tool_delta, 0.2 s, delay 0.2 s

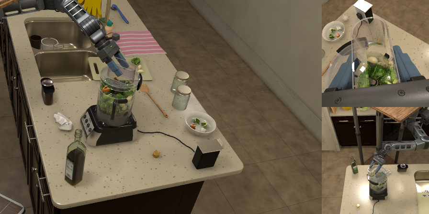R 31 953 1434, 72 64 -26, -34 -1 -94, 60. Camera 1355, 13 61 78, 98 -21 0

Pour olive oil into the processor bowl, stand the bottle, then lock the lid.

R500500498500500500490
